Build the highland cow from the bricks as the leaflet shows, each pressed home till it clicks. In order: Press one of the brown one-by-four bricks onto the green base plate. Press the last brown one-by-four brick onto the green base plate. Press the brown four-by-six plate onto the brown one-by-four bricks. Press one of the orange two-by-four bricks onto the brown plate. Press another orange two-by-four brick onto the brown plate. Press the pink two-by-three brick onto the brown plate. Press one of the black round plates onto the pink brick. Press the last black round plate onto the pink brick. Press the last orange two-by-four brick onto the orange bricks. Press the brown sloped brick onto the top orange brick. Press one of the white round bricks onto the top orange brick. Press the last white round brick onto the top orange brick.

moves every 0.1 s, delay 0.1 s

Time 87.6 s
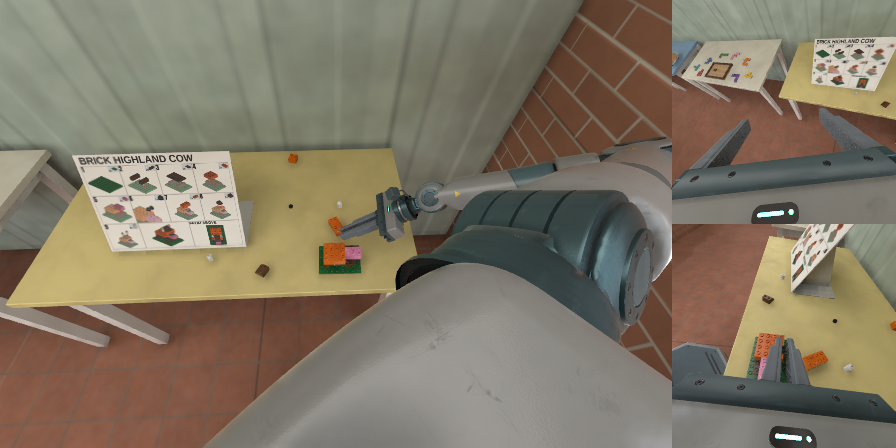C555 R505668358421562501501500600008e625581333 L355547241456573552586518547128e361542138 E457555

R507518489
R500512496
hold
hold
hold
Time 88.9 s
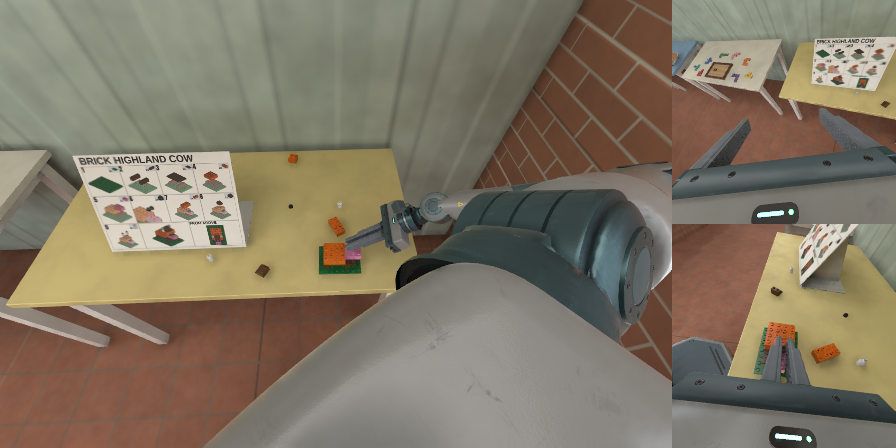C555 R508674354421562499498500600008e626587326 L355547241456573552586518547128e361542138 E457555

R509500488
R508501490
R504502494
R502503497
R501504498
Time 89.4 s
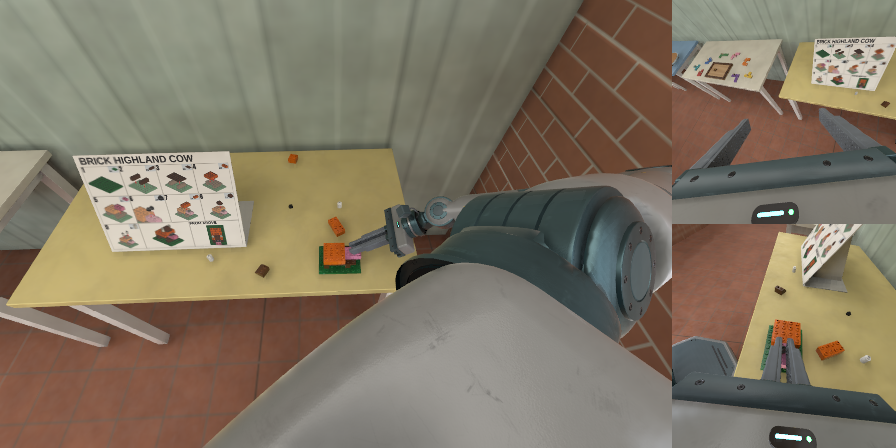C555 R510674351421562499498500600008e628586323 L355547241456573552586518547128e361542138 E457555

R501504499
R501503499
R501503499
hold
hold
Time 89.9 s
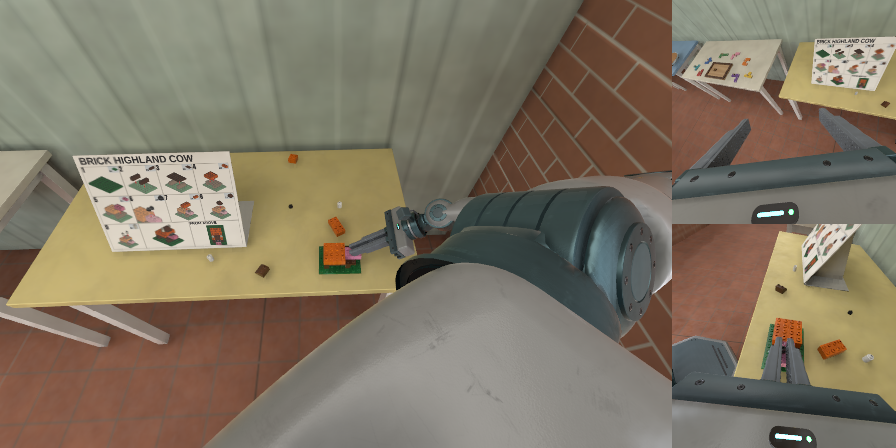C555 R510676351421561499498500600008e628588322 L355547241456573552586518547128e361542138 E457555

hold
hold
R500503500
R500504500500500499500
R500504500
hold
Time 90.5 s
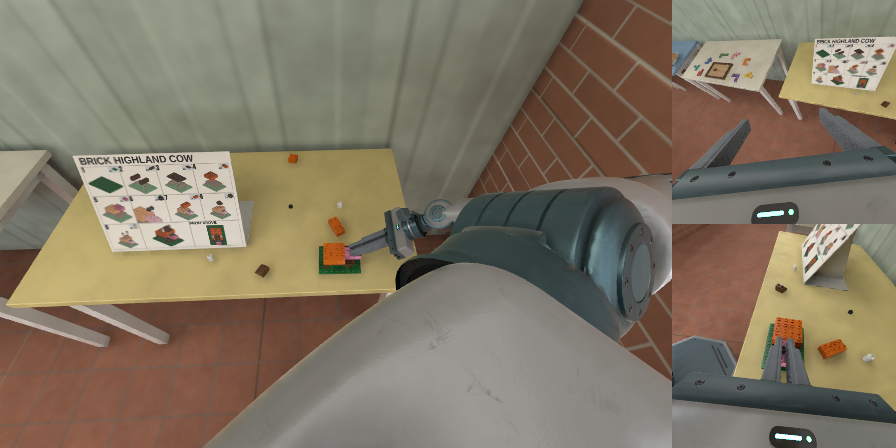C555 R510676351421561499498500600008e628589322 L355547241456573552586518547128e361542138 E457555

R501503499
hold
hold
R501501499
R501499500500500500513
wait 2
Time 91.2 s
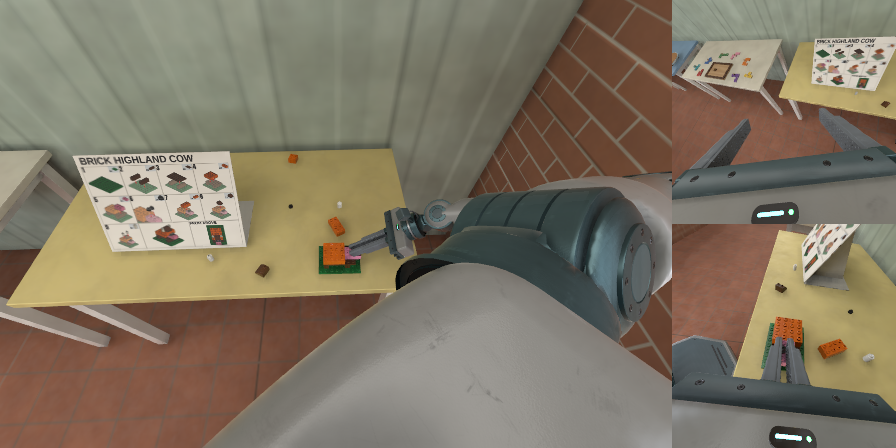C555 R510677351421562499498500600021e628588322 L355547241456573552586518547128e361542138 E457555

hold
hold
hold
hold
hold
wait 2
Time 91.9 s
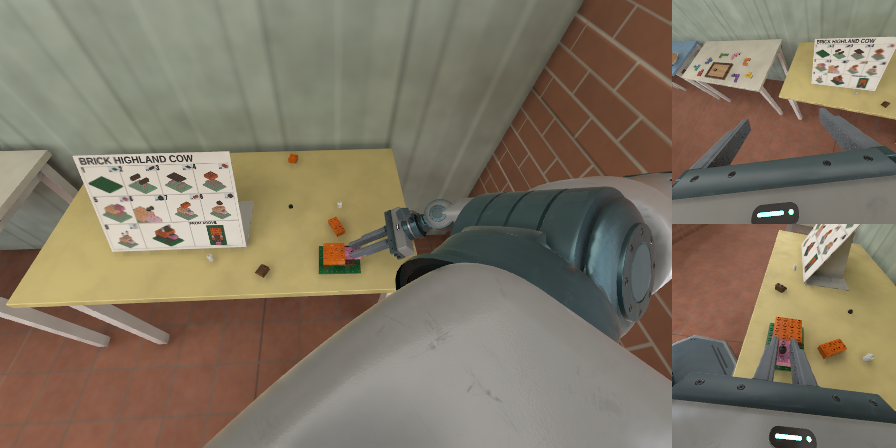C555 R510676351421562499498500600021e628588322 L355547241456573552586518547128e361542138 E457555

R500500499
hold
hold
R500499499
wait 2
R504488498500501500500
R508476497500503501500
R515462496500508504500e521478475
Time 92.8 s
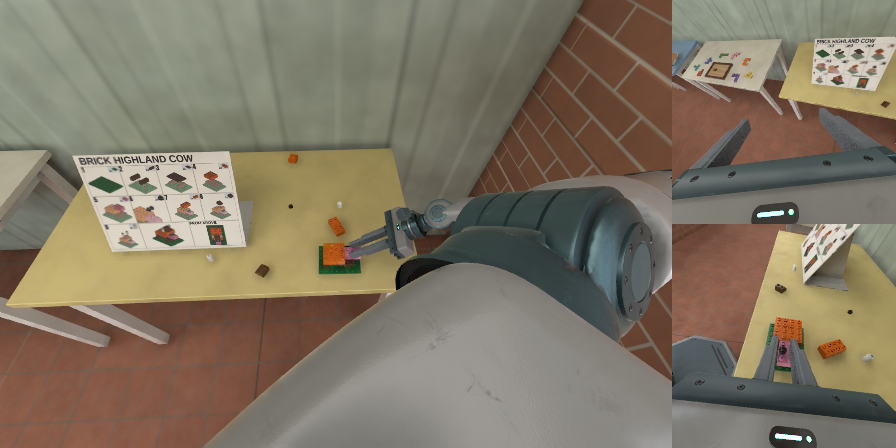C555 R511675350421562499499499600021e628587322 L355547241456573552586518547128e361542138 E457555

R520455496500512507503e528489446
R519453501501514512500e526512420
R513454507502514516503
R502459516504513519500
R491464522504513521500
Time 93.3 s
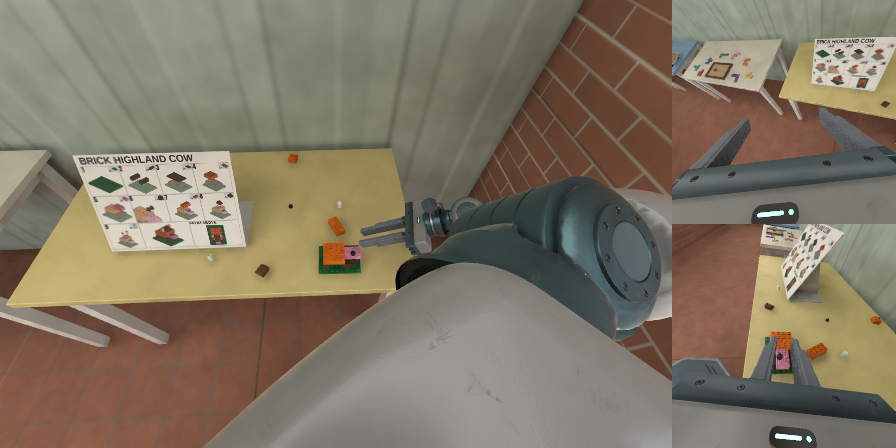C555 R517657351415551513515500599026e637584303 L355547241456573552586518547128e361542138 E457555

R478470530505514520500
R470475535504516517500
R468483535503515511500
R470489530502513506503
R473493525501511503500
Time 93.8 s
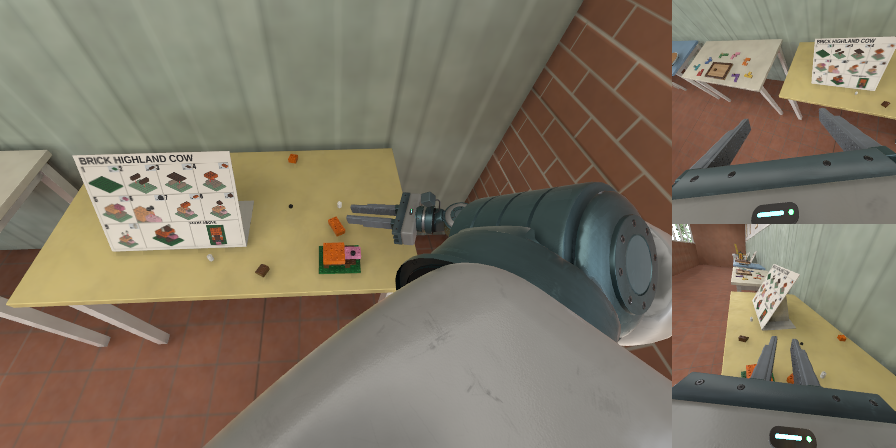C555 R507647364410529533535500594027e631603288 L355547241456573552586518547128e361542138 E457555

R475494522500510501500e497460584
R474497522499510499500
R474501525498511496500e477460595
R473505527497512494500e470478578
R474507528496512492500e467496557
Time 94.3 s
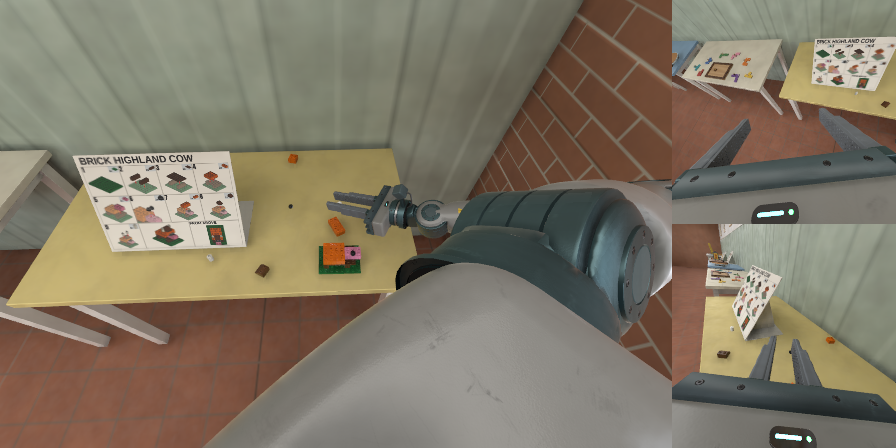C555 R494646375417530547550501587029e625589326 L355547241456573552586519547128e361542138 E457555

R474509526495512491500e466510541
R473510525494511491500e466521530
R471513525493512490503e461534522
R466518528492513489500e452549515
R461525530490515488500e440557514
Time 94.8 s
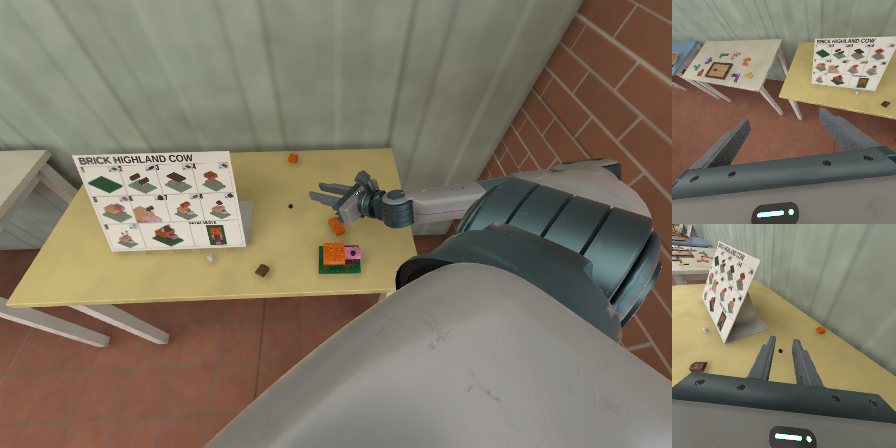C555 R484650385430542557563500578032e614595338 L355547241456573552586518547128e361542138 E457555

R458531532488516488500e430558514
R458536531488517490500e423554513
R460541529489518492500e422551507
R464543525492517494500e427545500
R470542521494513496500e439537495
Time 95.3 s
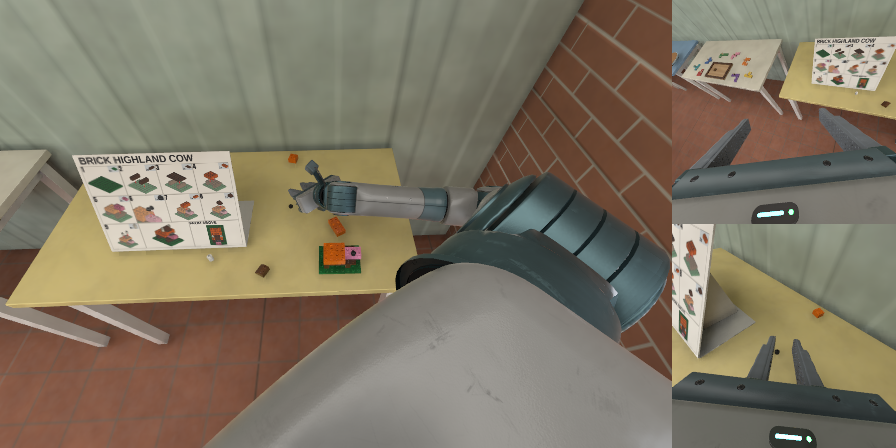C555 R467664399452560563580500560032e587618342 L355547241456573552586518547128e361542138 E457555

R478537516497509497500e454526493
R487528511
R495519507
R499511504
R501506503
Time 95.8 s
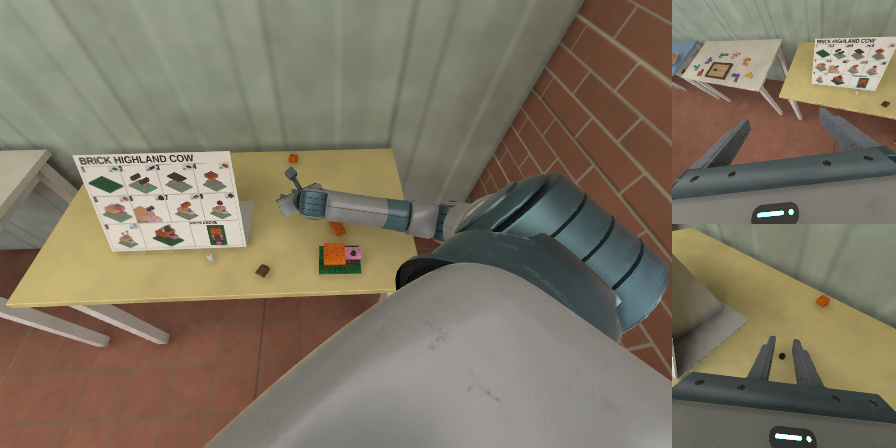C555 R460678404460564566585500552032e569629341 L355547241456573552586518547128e362542137 E457555

hold
hold
hold
R500507502
R499516504
R499522504
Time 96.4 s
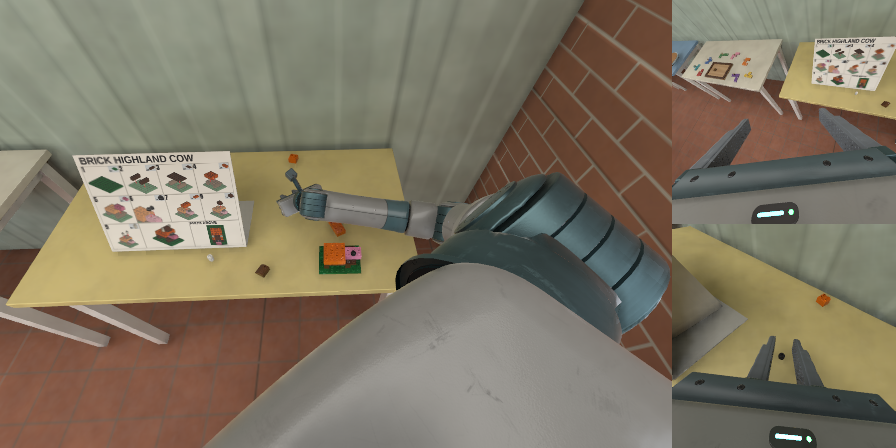C555 R459679405460564566585500552032e568629340 L355547241456573552586518547128e361542138 E457555

R500523502500500501494
R501519500
R501514499500500500494
R501509500
R500505500
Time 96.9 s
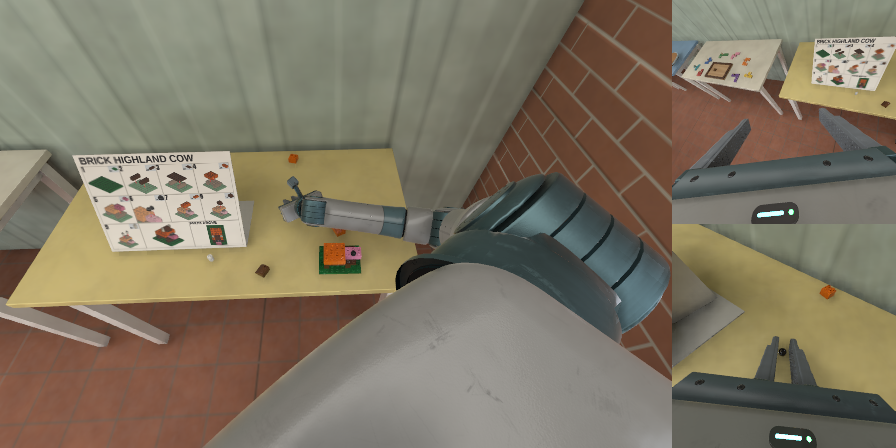C555 R459688406460564566585500552020e566632338 L355547241456573552586518547128e361542138 E457555

hold
hold
hold
R501500500500500500494
hold
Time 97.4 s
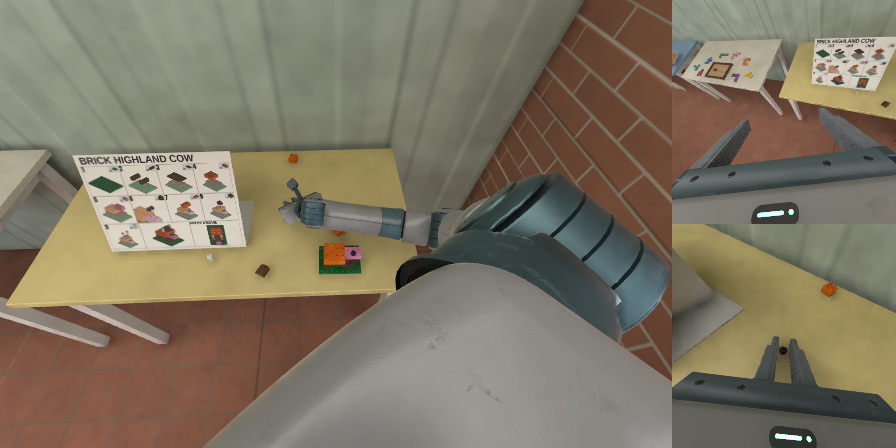C555 R459689406460564566585500552020e566632338 L355547241456573552586518547128e361542138 E457555

hold
R501499499
R501499499500500500496
hold
R502499500500500500497
hold
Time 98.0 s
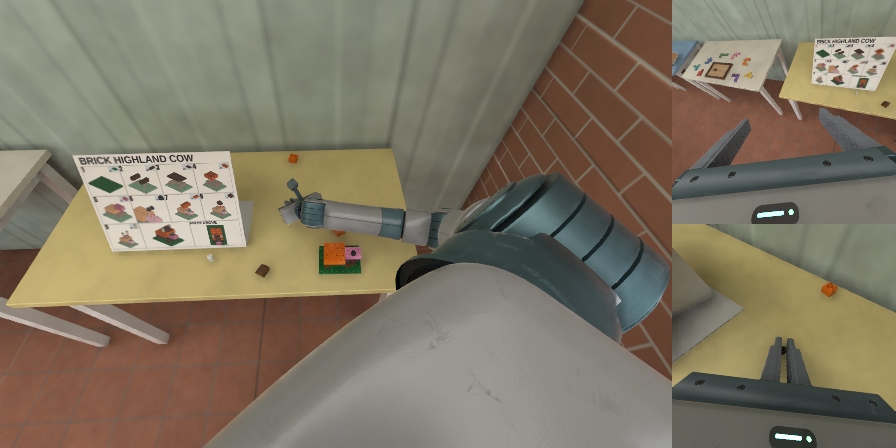C555 R459689406460564566585500552009e566632338 L355547241456573552586518547128e361542138 E457555

R501499500
hold
hold
R501487500
R502475499500501501500
R507461493500503501500
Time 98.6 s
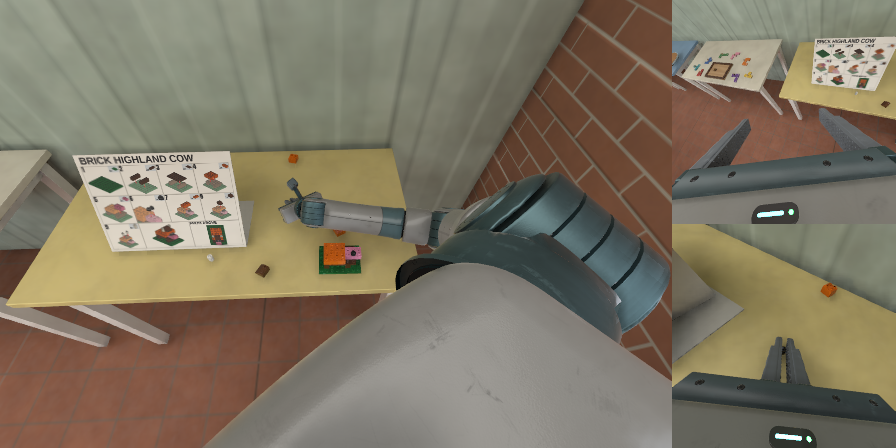C555 R459688406461564566585500552008e566632338 L355547241456573552586518547128e361542137 E457555

R514456485500506500500e511497500
R524456474500509500500
R532461465500511500500
R538468458500512500500
R542475454500513500500
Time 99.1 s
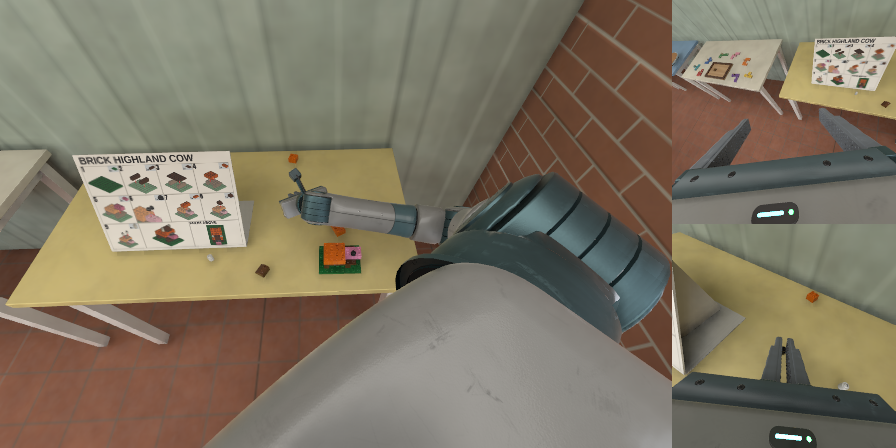C555 R466671397467564569590500543008e572630338 L355547241456573552586518547128e361542138 E457555

R544481452500513500500
R545486451500513500500e519512469
R545489451500513500500
R545493451500514500500
R546496451501514500500
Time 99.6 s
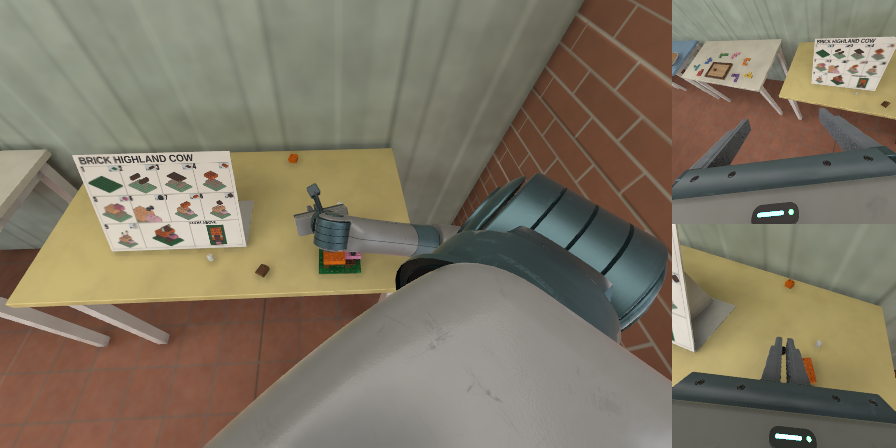C555 R484664378479565573596501527008e581633327 L355547241456573552586518547128e361542138 E457555

R546500450500514500500
R546504452500513499500
R545507454500513499500
R539514462500511499500
R533519472501510500500
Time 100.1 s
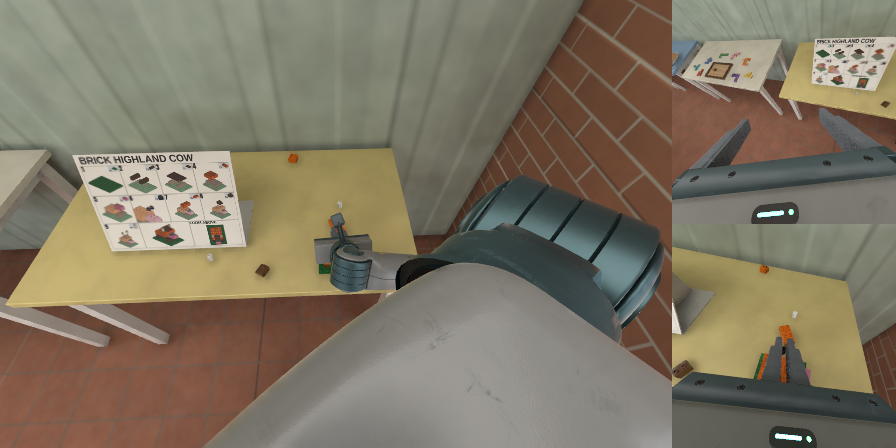C555 R502665358493565576600500510008e589637312 L355547241456573552586518547128e361542138 E457555

R521521485500507500500
R511520495500504500500
R504514501
hold
hold
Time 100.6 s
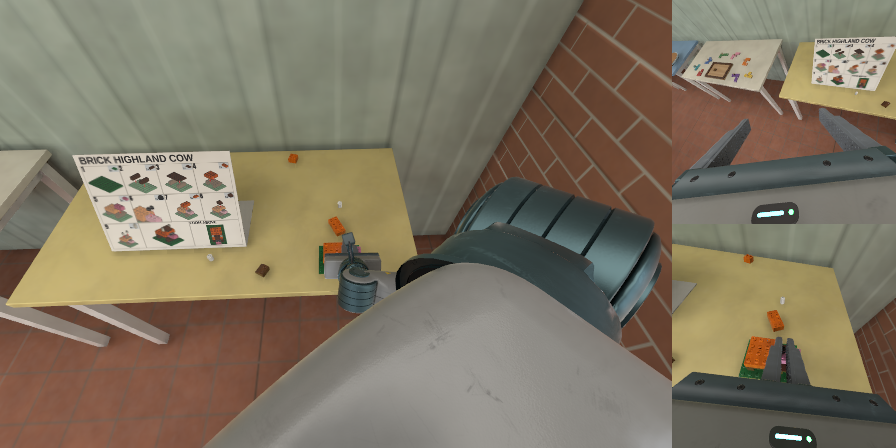C555 R508672354498564577600500502008e594637304 L355547241456573552586518547128e361542138 E457555

hold
hold
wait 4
R506499504
R511500508
R513503509
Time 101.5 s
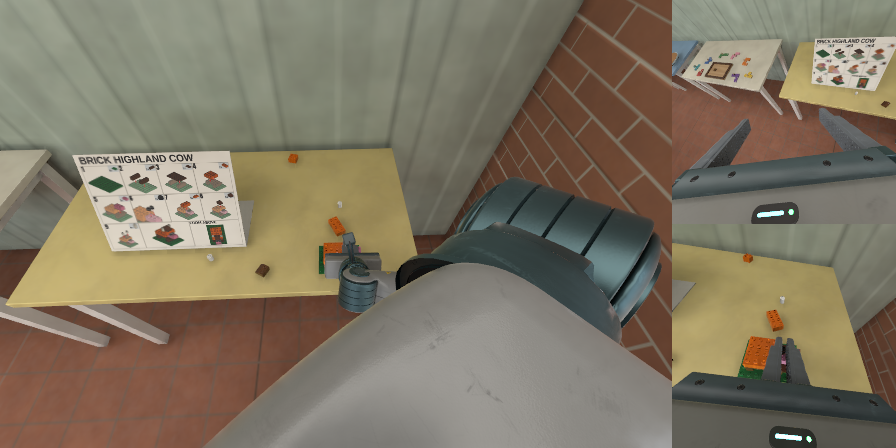C555 R509672354498564577600500502008e594637304 L355547241456573552586518547128e361542138 E457555

R511506507
R507507504
R504506501500500499500
R501505500
R501504500
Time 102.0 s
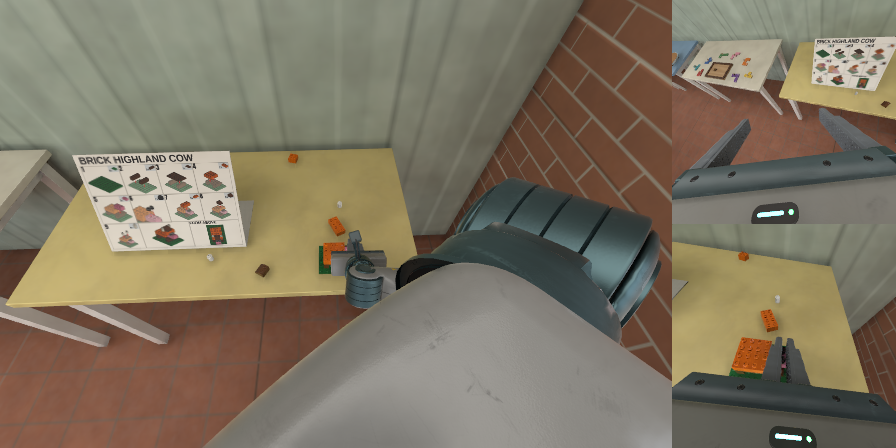C555 R512675357499564577600499502008e598634306 L355547241456573552586518547128e361542138 E457555

R501504500
R501503500
hold
hold
R501503500
R501505500
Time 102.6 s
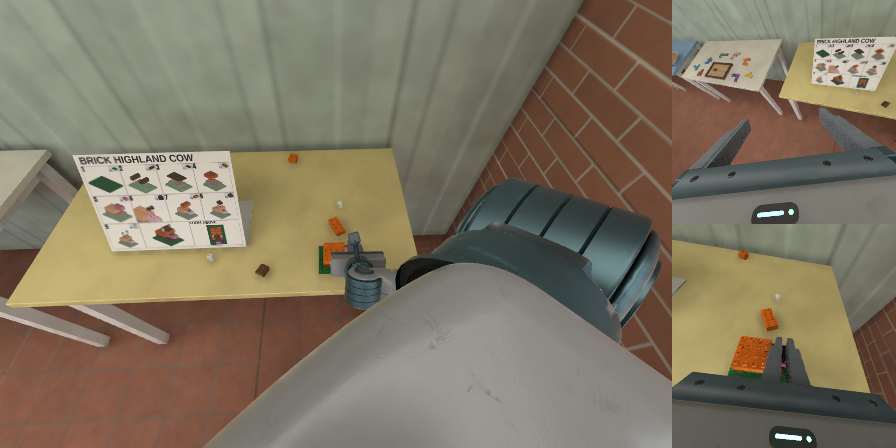C555 R512676357499564577600499502008e597634306 L355547241456573552586518547128e361542138 E457555

hold
R501503499
hold
hold
R501501500
R501500500500500500513
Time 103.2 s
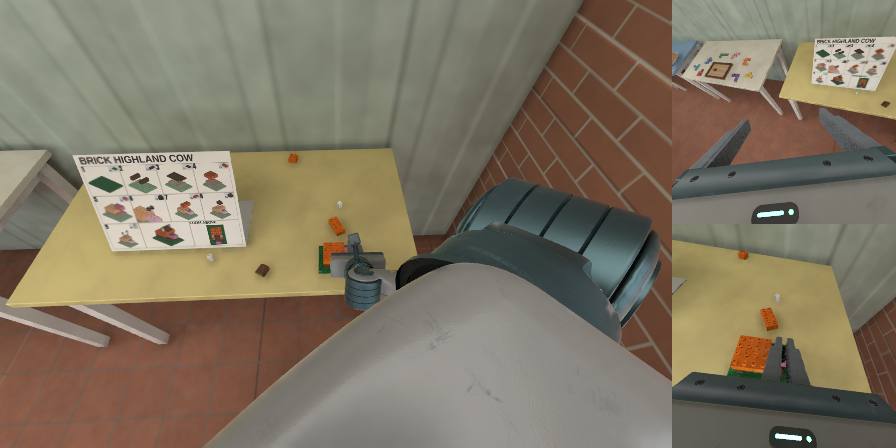C555 R512676357499564577600499502008e597634305 L355547241456573552586518547128e361542138 E457555

R501499500
hold
hold
hold
hold
hold
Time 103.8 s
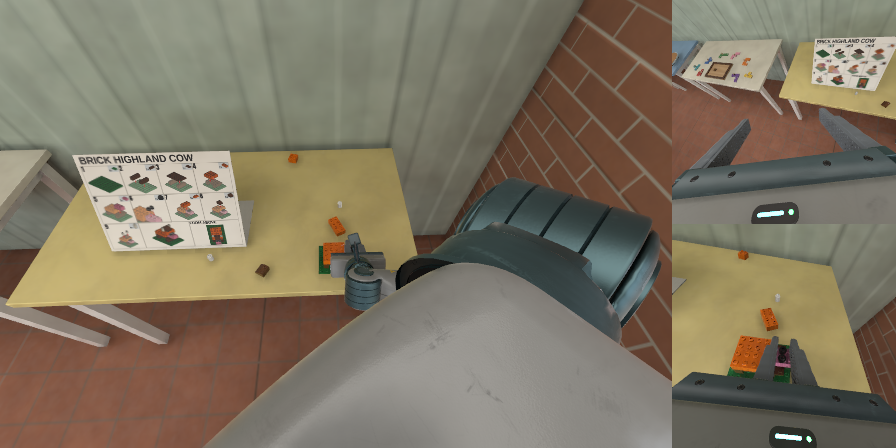C555 R512676357499564577600499502021e597634305 L355547241456573552586518547128e361542138 E457555

R500491500500497500500
R500483502500494500507
R498481505500488500500
R498485509500482500506
R496491511499477500500
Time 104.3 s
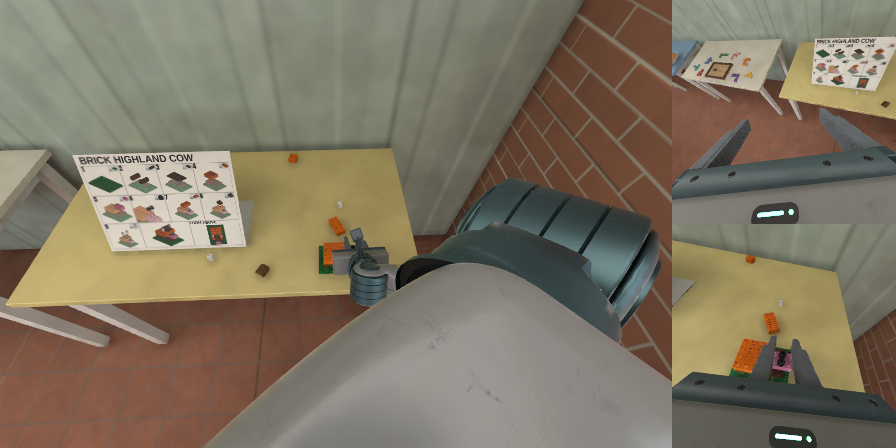C555 R511672358493564577599499510034e600631308 L355547241456573552586518547128e361542138 E457555

R496493512499475500505
R496495512499475500500
R496496512499475500506
R496497512499475501500
R496497512499475500505
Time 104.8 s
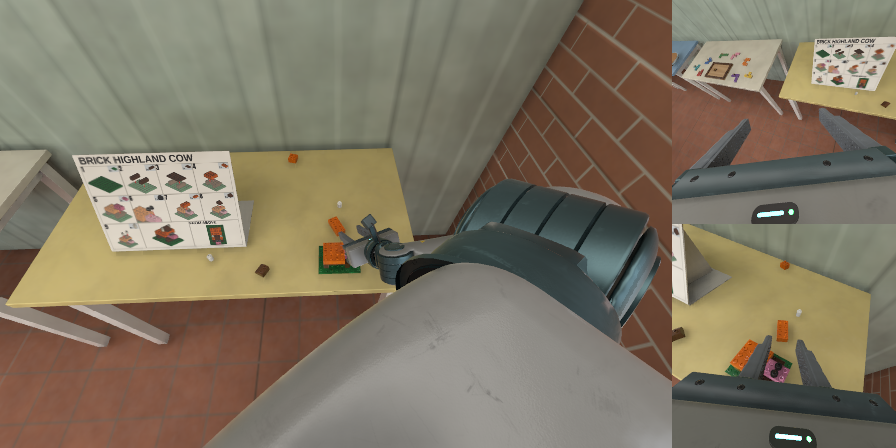C555 R509669363468564569590499543045e613611324 L355547241456573552586518547128e361542138 E457555

R496498512499475500500
R495498512499475500506
R495498512499475500500
R496499512499475500505
R496499511500475500500
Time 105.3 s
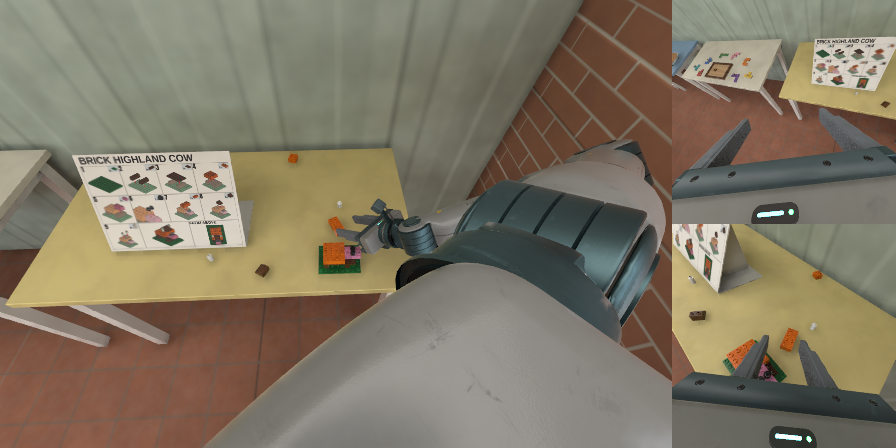C555 R507669368446565553570499572061e618587338 L355547241456573552586518547128e361542138 E457555

R496499511500475500505
R496499511500475500500
R496500511499475499506
R496501511499475499500
R497501511499476499505
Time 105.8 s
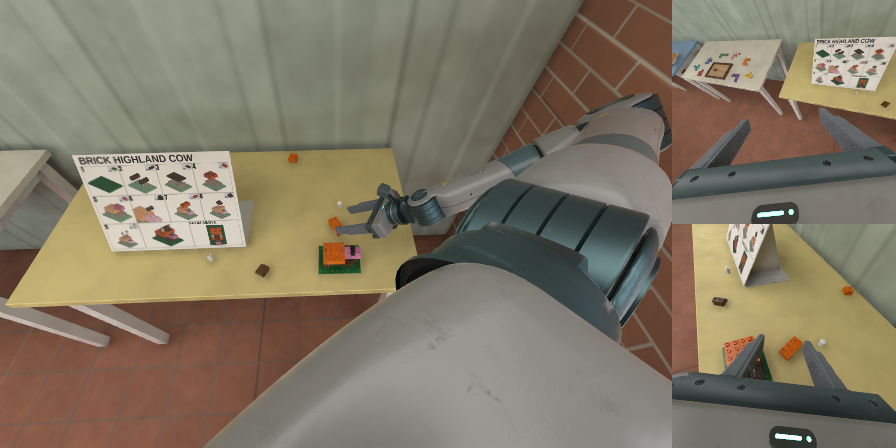C555 R505669373431566530540499592072e617572347 L355547241456573552586518547128e361542138 E457555

R497501509500480500500
R498500506500485500500
R498500503500489501500
R499499503500491500500
R500500503500491500500
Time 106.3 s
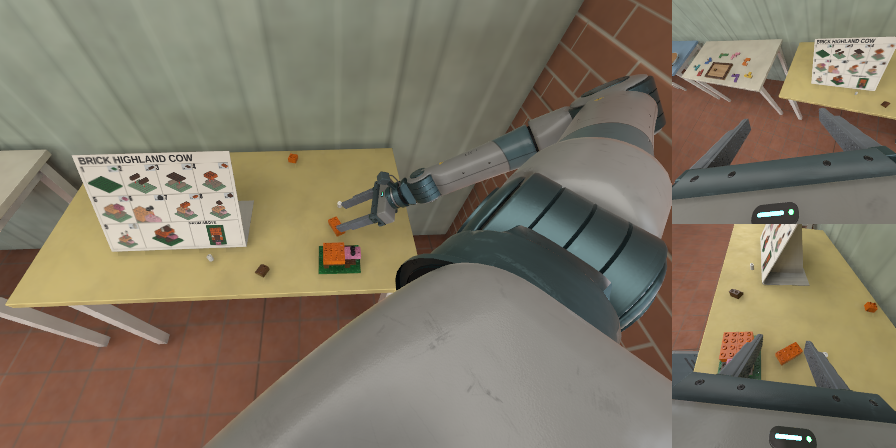C555 R503670376426566512516500599077e613567352 L355547241456573552586518547128e361542138 E457555

R499500504500490500503
R499501506500487500500
R498502507500484499500
R498504508500480499500
R497506508500478499500
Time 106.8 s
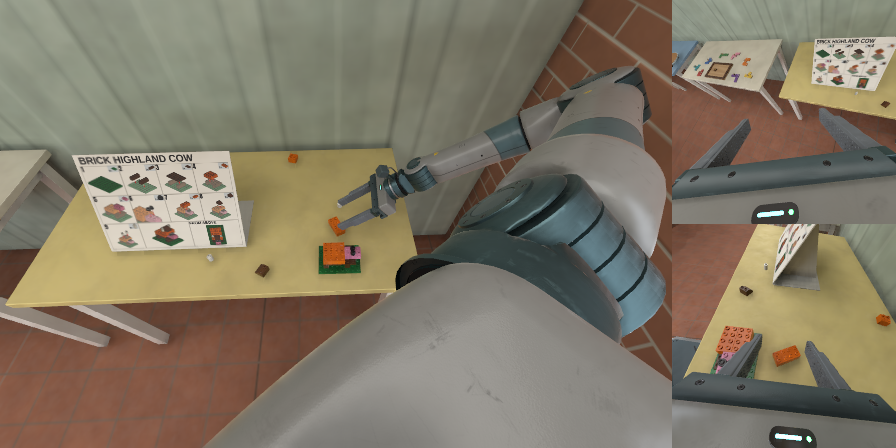C555 R502670379425566499499500600080e609566356 L355547241456573552586518547128e361542138 E457555

R497508507500476499500
R496508507500476499500
R496509505500475499500
R496511503501475499500
R496512500501481499500
